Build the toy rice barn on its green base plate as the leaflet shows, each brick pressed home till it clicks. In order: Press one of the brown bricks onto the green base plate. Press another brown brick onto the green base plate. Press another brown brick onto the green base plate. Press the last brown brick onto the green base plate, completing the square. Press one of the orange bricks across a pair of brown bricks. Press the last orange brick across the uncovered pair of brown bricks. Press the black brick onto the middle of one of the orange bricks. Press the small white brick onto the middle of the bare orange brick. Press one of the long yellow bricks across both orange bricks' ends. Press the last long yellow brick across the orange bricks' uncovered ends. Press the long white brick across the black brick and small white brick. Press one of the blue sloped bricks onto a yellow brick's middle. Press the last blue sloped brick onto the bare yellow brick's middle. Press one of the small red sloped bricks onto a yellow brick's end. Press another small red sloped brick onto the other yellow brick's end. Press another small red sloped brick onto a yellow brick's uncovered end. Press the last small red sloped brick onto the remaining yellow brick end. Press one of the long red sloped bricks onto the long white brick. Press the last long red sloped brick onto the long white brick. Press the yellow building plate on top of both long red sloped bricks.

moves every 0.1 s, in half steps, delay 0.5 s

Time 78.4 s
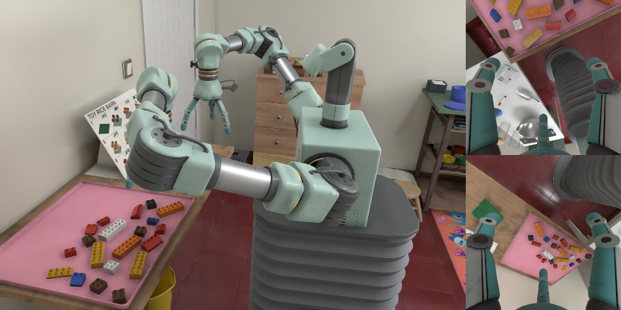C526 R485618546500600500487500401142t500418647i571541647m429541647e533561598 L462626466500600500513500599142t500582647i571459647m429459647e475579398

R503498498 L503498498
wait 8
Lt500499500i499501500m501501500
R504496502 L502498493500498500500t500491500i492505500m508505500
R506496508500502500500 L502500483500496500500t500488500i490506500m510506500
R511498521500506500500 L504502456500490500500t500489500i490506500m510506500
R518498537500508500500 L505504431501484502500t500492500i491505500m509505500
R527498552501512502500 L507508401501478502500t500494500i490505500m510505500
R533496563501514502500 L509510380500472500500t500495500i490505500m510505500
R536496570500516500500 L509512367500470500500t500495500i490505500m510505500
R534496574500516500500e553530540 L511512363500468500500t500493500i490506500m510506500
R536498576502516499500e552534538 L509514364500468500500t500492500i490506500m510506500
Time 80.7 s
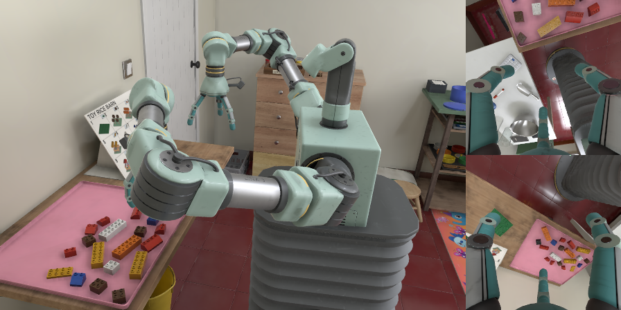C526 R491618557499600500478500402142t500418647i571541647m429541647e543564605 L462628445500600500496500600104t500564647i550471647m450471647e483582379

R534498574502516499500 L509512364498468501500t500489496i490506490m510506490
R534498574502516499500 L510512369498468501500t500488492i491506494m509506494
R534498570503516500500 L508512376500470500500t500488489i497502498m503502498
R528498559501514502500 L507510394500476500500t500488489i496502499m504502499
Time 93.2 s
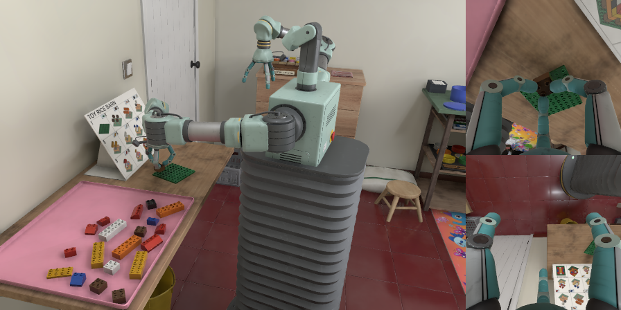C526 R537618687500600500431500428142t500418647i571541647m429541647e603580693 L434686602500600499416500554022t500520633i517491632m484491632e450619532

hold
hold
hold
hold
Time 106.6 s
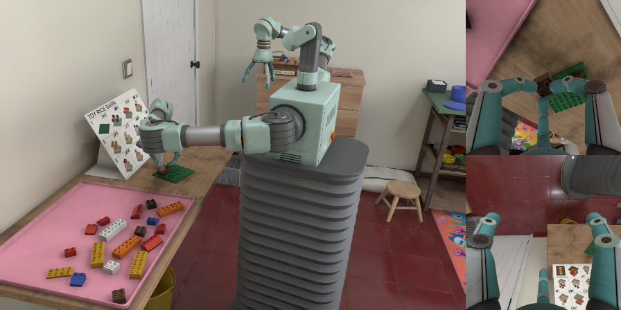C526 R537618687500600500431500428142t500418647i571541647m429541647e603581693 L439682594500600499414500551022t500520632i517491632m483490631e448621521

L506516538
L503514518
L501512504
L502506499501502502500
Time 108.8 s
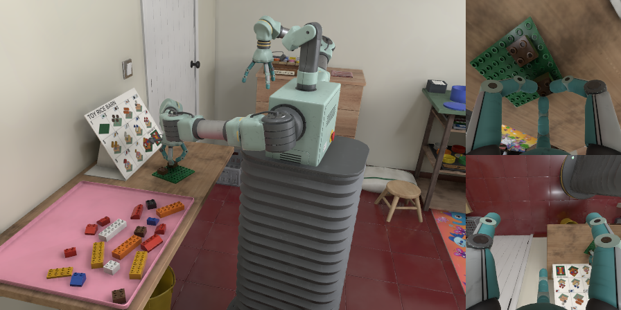C526 R537618687500600500431500428142t500418647i571541647m429541647e603580693 L443693623500600499415500553022t500520632i517491632m483491632e460626555

hold
hold
L502504496t500492495i489506493m511506493
L502510496t500491495i488507492m512507492
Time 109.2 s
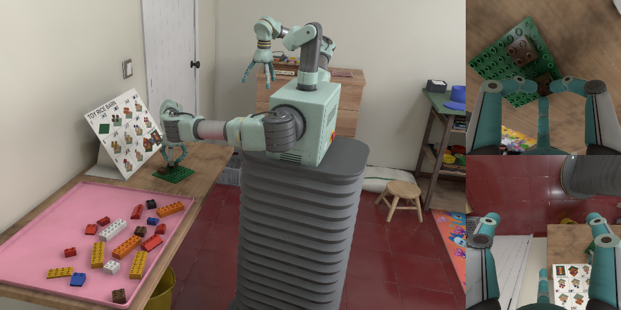C526 R537618687500600500431500428142t500418647i571541647m429541647e603580693 L443693623500600500415500553022t500520632i517491632m483491632e460626555

L502516496
L502520496
L502524496
L502524496
L502526496
L502528496
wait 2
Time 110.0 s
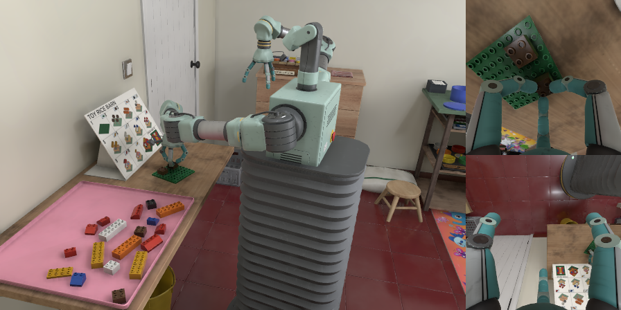C526 R537618686500600500431500428142t500418647i571541647m429541647e603580693 L442694623499600500415500553022t500519632i517490632m483490631e461627555

L502516496
L502506496t500494497i491506496m509506496
L502500496t500498499i496502499m504502499
L502496496t500501500i501500500m499500500
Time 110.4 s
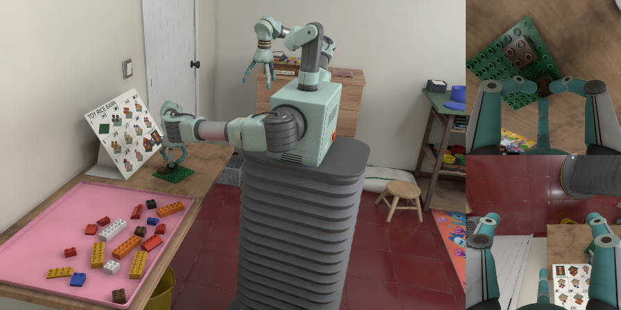C526 R537618686500600500431500428142t500418647i571541647m429541647e603580693 L442695623499600500415499553023t500519632i517490631m483490630e461627555

L502492496t500502500i501499500m499499500
L504490495t500500499i500500499m500500499
L504484495t500501500i501499500m499499500
L504478492502498499500t500504500i503498501m497498501
L502466476502496499500t500504501
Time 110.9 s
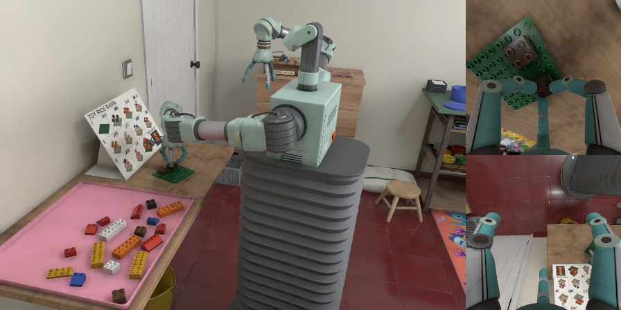C526 R537618687500600500431500428142t500418647i571541647m429541647e603580693 L442695623499600500415500553023t500519632i517490631m483490631e461627555

L499458453500494500500t500504501i503498502m497498502
L497454417500490500500i502499501
L497456384500488500500
L494466358500484500500
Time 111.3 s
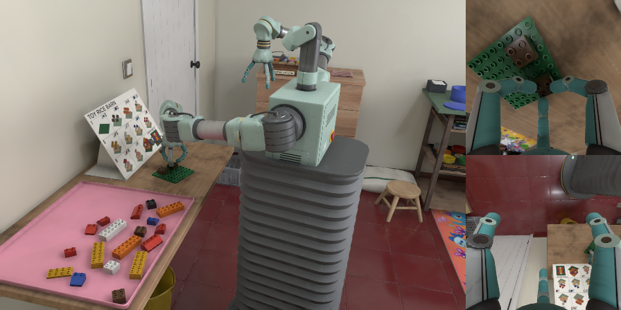C526 R537618687500600500431500428142t500418647i571541647m429541647e603580693 L442694623500600499415500553024t500520631i517490630m483490630e460626555

L495478345500482500500m499500500
L495490342499482498500
L495494342499482498500e489510352
L495496342499482498500e501512350
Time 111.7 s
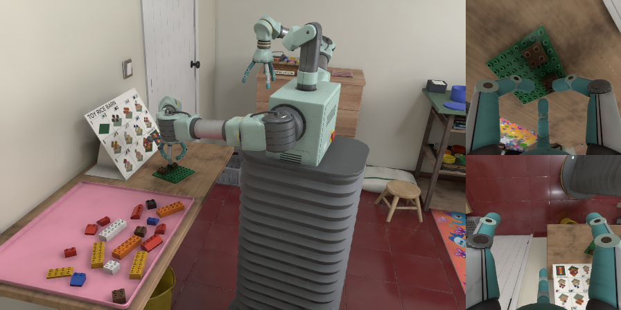C526 R537618687500600500431500428142t500418647i571541647m429541647e603580693 L442688617500600500414500550032t500525632i521488632m479488632e456623547

L495498340500482500500e511508350
L495498340500482500500
L495498340499482498500
L494498341499482498500
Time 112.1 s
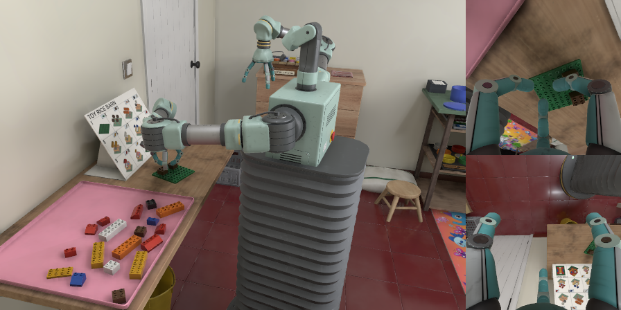C526 R537618686500600500431500428142t500418647i571541647m429541647e603580693 L440683592499600500409499542033t500525632i521487632m479488632e448621522

L494498341499482498500
L494498341500482500500
L495498342500482500500
L496498347500482500500
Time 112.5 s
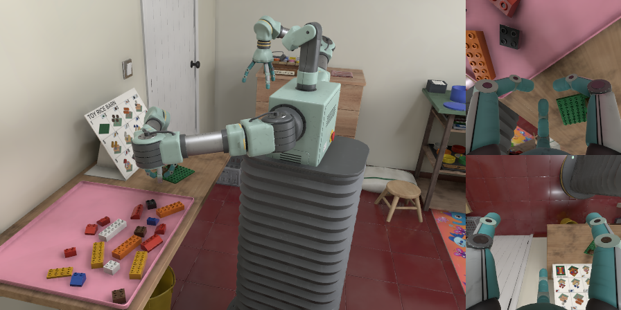C526 R537618687500600500431500428142t500418647i571541647m429541647e603581693 L439683565499600500405499532033t500525632i521487632m478488632e449622495

L495500355499482498500
L496504377500486500500
L497508404500490500500
L498514438498494501500
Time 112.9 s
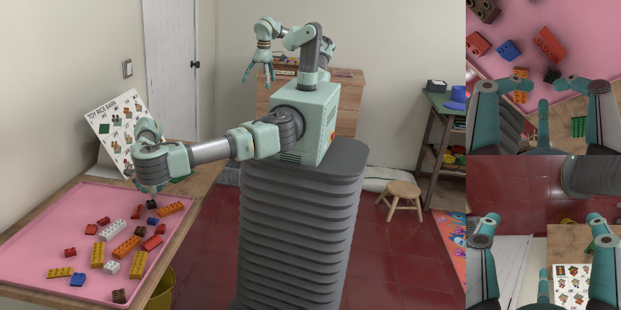C526 R537618686500600500431500428142t500418647i571541647m429541647e603581693 L437683538500600500402500521033t500525632i521487632m478488632e457620471

L499516466
L501514484
L501508494500498500500
hold
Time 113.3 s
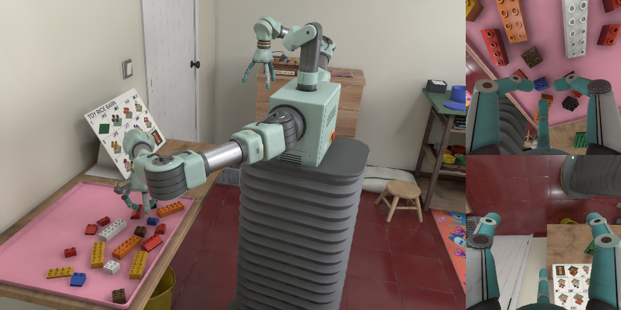C526 R537618686500600500431500428142t500418647i571541647m429541647e603581693 L435684514500600500401500511033t500525632i521487632m478488632e469618452

hold
hold
hold
hold
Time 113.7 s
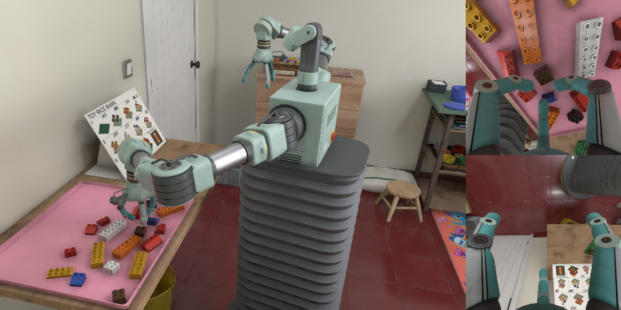C526 R537618686500600500431500428142t500418647i571541647m429541647e603580693 L435686505500600500400500508033t500525632i521487632m478488632e473618447

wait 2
L502506499
L503518498500502500500
L503528498
L503534498
L502532499
L502524499
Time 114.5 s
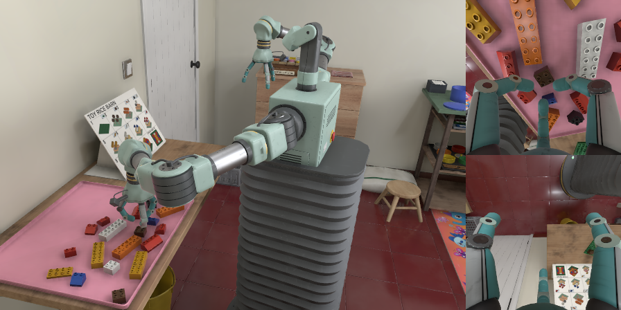C526 R537618686500600500431500428142t500418647i571541647m429541647e603580693 L435687505500600500400500508033t500525632i521487632m478488632e473619447

L502512499t500495500i496502500m504502500
hold
L503500500t500495500i496503500
Lt500497500i496503500m504502500
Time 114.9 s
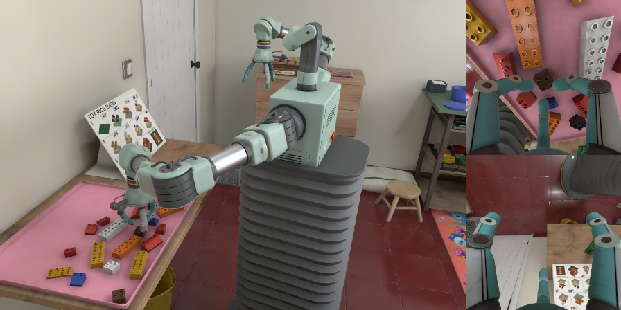C526 R537618686500600500431500428142t500418647i571541647m429541647e603580693 L435691505500600500400500508033t500525632i521487632m478488632e473620447

Lt500497500i496503500m504502500
Lt500502500i501500500m504502500
Lt500500499i498501499m501501499
Lt500498498i495503497m504503497
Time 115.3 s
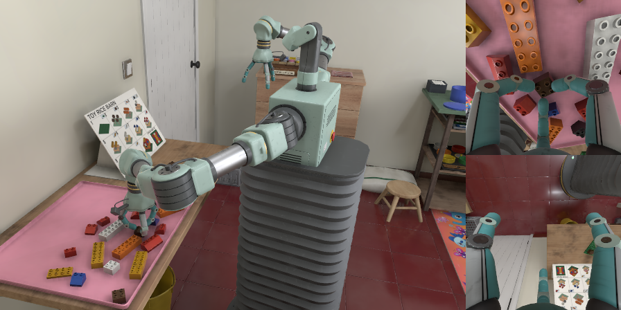C526 R537618686500600500431500428142t500418647i571541647m429541647e603580693 L435695505500600500400500508028t500522632i519489632m481489632e473621447

hold
Lt500496498
Lm504502498
hold
Li494503497m505503497
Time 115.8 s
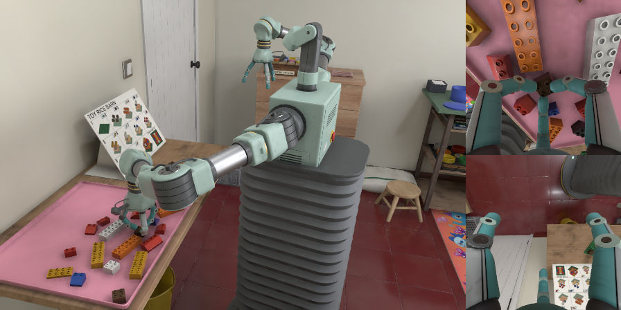C526 R537618686500600500431500428142t500418647i571541647m429541647e603580693 L435695505500600500400500508024t500521633i518490633m484490633e473621447

Lt500495498m506503497
L502494499t500495497i493504496
L500488500t500494497i492505496m507504496
L502476509500502500500t500495497i493504496
L504462525500504500500t500496498i494503497m505503497
L509452551500508500500
L511448580500512500500
L514452603500514500500
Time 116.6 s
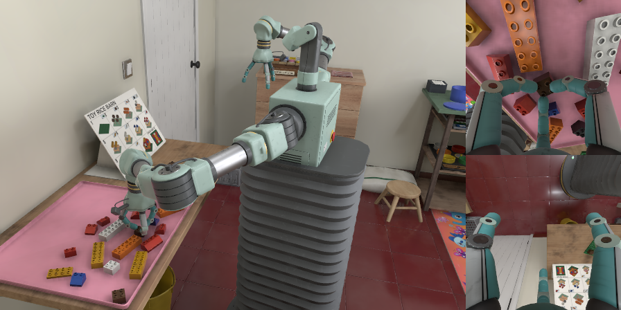C526 R537618686500600500431500428142t500418647i571541647m429541647e603580693 L435694505500600500400500508022t500520633i517490632m484491632e473621447

L516462619500516500500
L515476625500518500500
L516488626500518500500
L516494626500518500500
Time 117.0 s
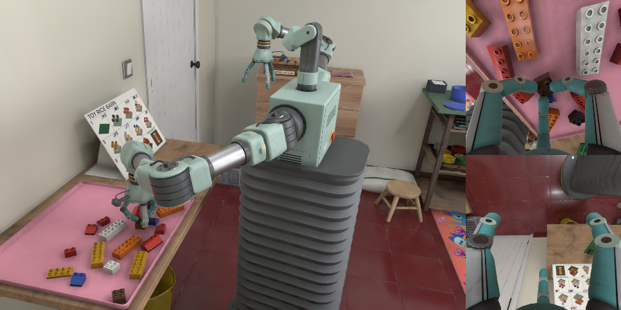C526 R537618686500600500431500428142t500418647i571541647m429541647e603580693 L436688510500600500401500511022t500520633i516491632m484491632e471620449

L517496628500518500500
L517498628500518500500
L517498628501518502500
L516498626501518502500
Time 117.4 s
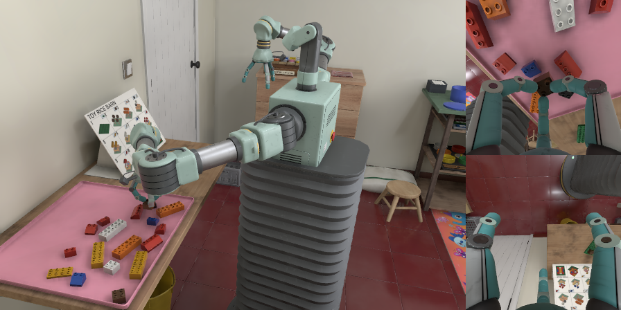C526 R537618686500600500431500428142t500418647i571541647m429541647e603580693 L438683530500600500402500521022t500520633i516491632m484491632e462620461

L516496626503518500500
L516498626502518499500
L516498626502518499500
L517498623500518500500
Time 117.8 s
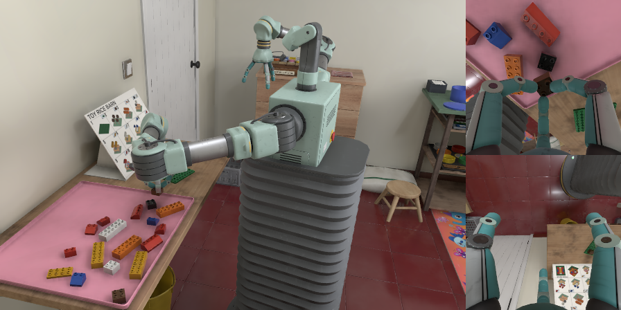C526 R537618686500600500431500428142t500418647i571541647m429541647e603580693 L441683552500600499405500531022t500520633i516491632m484491632e453621481

L516496619501518502500
L513500606501516502500
L511506587501512502500
L509512561501508502500
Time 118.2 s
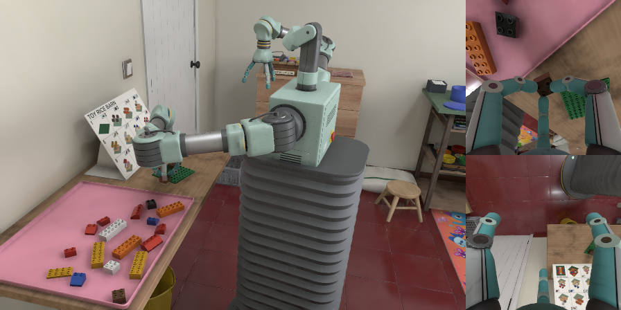C526 R537618687500600500431500428142t500418647i571541647m429541647e603581693 L444683574500600500409500541022t500520633i516491632m484491632e448622501

L507516535
L504516515
L502510503
L502504499
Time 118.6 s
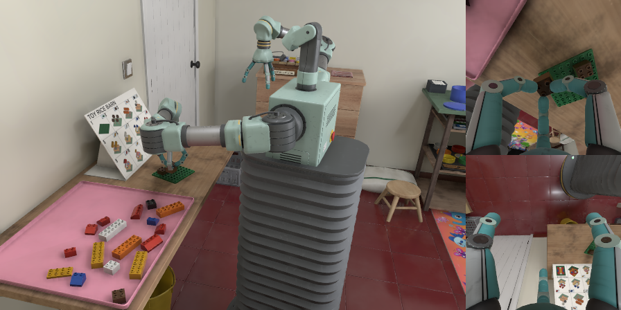C526 R537618687500600500431500428142t500418647i571541647m429541647e603580693 L447683594500600499414500550022t500520633i516491632m484491632e449621522

L502500499
hold
L502498499500502500500
hold
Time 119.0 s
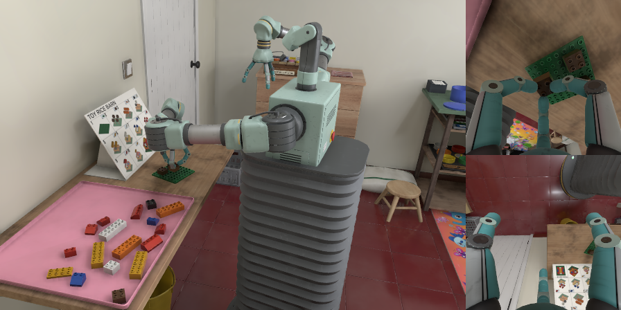C526 R537618687500600500431500428142t500418647i571541647m429541647e603580693 L448686601500600499415500553022t500520633i516491632m484491632e450623531

hold
hold
L501504494
L501516492500498500500
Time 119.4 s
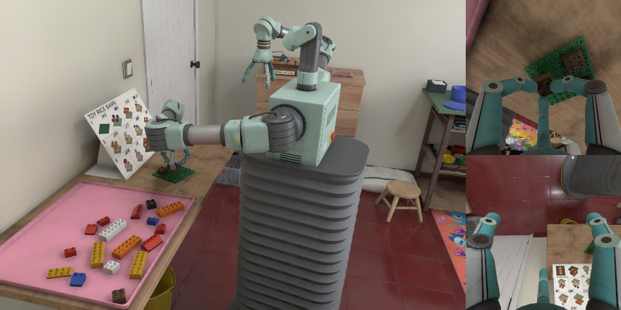C526 R537618687500600500431500428142t500418647i571541647m429541647e603580693 L448686601499600500415500552022t500520633i516491632m484491632e451623531

L501526492500496500500
L502528493
L501524494
L500518497
L500512497
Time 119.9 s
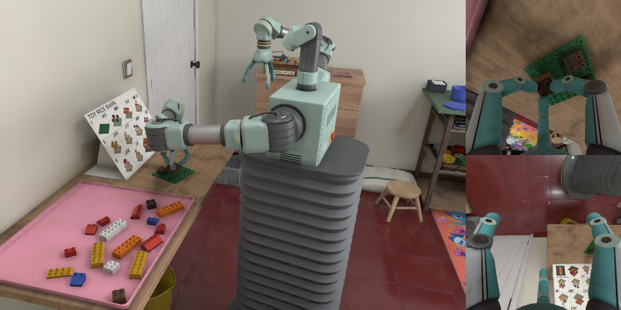C526 R537618687500600500431500428142t500418647i571541647m429541647e603580693 L448687601500600500415500553022t500520633i516491632m484491632e451623531

L502508499
L503506498
hold
hold
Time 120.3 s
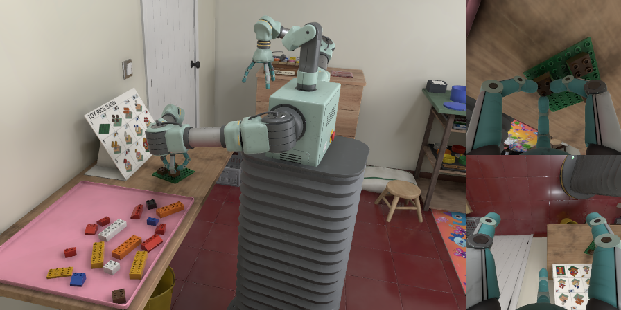C526 R537618687500600500431500428142t500418647i571541647m429541647e603580693 L448692601500600499414500552022t500520633i516491632m484491632e451626531

Lt500495497i493504496m506504496
Lt500494496i492505495m507504495
Lm508504495
hold
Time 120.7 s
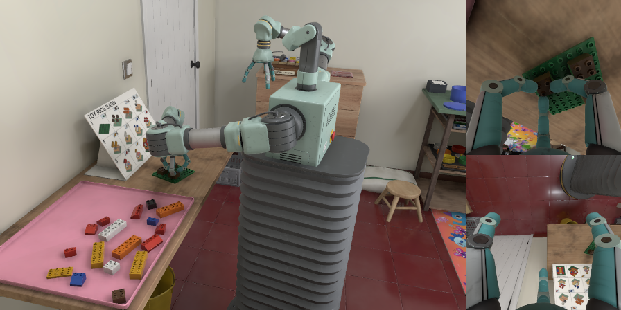C526 R537618687500600500431500428142t500418647i571541647m429541647e603580693 L448693601500600499414500552022t500520633i517491632m484491632e451628531

hold
L500504497t500491495i488507492m511506493
L500508497i487507492
L502514496m512507492
L502520496
L502524496
L502524496
L502526496
R499498498 L502528496
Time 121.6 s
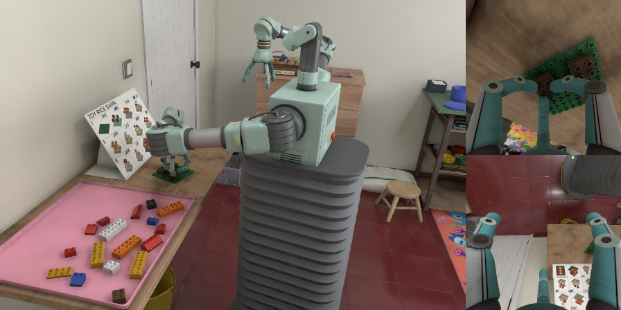C526 R537618687500600500431500428142t500418647i571541647m429541647e603580693 L448693601499600500414500552022t500520632i517491632m484491632e451628531

hold
hold
L502516496
L502508496t500493497i490506496m509505496
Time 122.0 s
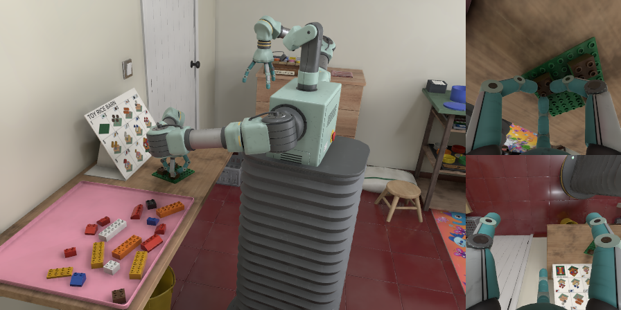C526 R537618686500600500431500428142t500418647i571541647m429541647e603580693 L448694601499600500414499552022t500520632i517491631m484491631e451629531

L502500496t500498499i496502499m503502499
L502496496t500501500i501500500m499500500
L502494496t500502500i502499500m498499500
L502490496t500500499i500500499m500500499
L502484496t500501500i501499500m499499500
